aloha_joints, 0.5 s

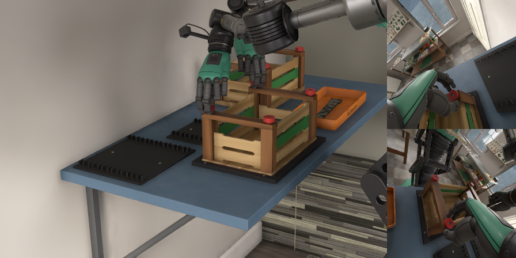R joints 77 17 -88 38 117 -94 -117, 521 -129 156, -1 0 -100, -72 70 1, 30, tips 15 24 124, 24 69 126, 6 69 125, -10 40 66, -22 39 59. L joints 71 10 -81 59 53 -116 149, 521 121 155, 0 -1 -100, 25 -97 1, 31, tips 15 -23 124, 24 -70 125, 7 -68 126, -10 -40 66, -22 -39 59. Torso joints 353. Base. Camera -284 1435 667, 51 -79 -35, -84 -54 -3
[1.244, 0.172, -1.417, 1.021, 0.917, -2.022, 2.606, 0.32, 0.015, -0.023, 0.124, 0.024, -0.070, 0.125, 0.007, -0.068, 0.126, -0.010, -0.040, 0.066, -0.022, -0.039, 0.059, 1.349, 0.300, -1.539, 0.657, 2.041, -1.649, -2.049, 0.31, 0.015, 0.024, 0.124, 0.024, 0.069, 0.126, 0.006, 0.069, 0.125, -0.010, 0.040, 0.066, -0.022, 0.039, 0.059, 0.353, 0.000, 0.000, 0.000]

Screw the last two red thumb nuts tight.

[1.265, 0.251, -1.501, 1.190, 0.892, -1.951, 2.467, 0.05, 0.017, -0.048, 0.118, 0.022, -0.054, 0.122, 0.006, -0.053, 0.121, -0.010, -0.040, 0.064, -0.021, -0.039, 0.057, 1.316, 0.439, -1.501, 0.860, 2.057, -1.479, -1.791, 0.02, 0.019, 0.064, 0.109, 0.021, 0.047, 0.119, 0.005, 0.049, 0.117, -0.010, 0.040, 0.062, -0.021, 0.039, 0.056, 0.354, 0.000, 0.000, 0.000]
